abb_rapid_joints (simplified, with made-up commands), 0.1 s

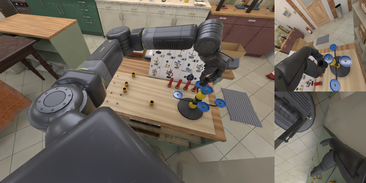R joints -32 12 0 118 1 -108 0, 38 -296 735, -86 -17 -48, 50 -9 -86, 96, tips 15 -12 123, 24 105 124, 6 106 125, -10 40 66, -21 39 60. L joints 87 33 -76 103 68 -73 39, 496 48 1110, 0 0 -100, -85 53 0, 24, tips 16 -27 124, 24 -66 125, 6 -66 125, -10 -43 56, -22 -42 51. Torso joints 369. Base. Head 44 53. Camera 45 51 1452, 43 42 -80, 69 -72 0
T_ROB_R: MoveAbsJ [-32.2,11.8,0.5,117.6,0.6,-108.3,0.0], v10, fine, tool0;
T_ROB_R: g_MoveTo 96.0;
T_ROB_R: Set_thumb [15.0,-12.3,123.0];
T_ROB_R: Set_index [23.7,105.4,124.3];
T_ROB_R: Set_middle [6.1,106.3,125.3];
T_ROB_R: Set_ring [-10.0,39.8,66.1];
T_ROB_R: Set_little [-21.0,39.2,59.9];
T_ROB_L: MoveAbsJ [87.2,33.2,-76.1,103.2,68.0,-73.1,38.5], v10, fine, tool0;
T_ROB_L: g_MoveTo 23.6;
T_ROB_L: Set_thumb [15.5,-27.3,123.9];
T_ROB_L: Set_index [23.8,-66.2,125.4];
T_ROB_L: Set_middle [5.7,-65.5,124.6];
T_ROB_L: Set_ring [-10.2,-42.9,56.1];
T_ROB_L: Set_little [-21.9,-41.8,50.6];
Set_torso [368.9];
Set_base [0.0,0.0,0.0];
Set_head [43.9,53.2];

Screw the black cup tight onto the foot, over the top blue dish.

T_ROB_R: Set_thumb [14.9,-12.0,123.1];
T_ROB_R: Set_index [23.1,105.6,124.3];
T_ROB_R: Set_middle [5.9,106.3,125.3];
T_ROB_R: Set_ring [-10.0,39.8,65.9];
T_ROB_R: Set_little [-21.6,39.3,60.5];
T_ROB_L: MoveAbsJ [87.3,28.4,-76.7,97.8,66.1,-73.2,40.0], v300, fine, tool0;
T_ROB_L: g_MoveTo 8.8;
T_ROB_L: Set_thumb [18.6,-50.3,115.9];
T_ROB_L: Set_index [21.8,-52.8,121.5];
T_ROB_L: Set_middle [5.5,-55.1,120.1];
T_ROB_L: Set_ring [-10.6,-42.5,55.8];
T_ROB_L: Set_little [-21.5,-41.8,50.5];
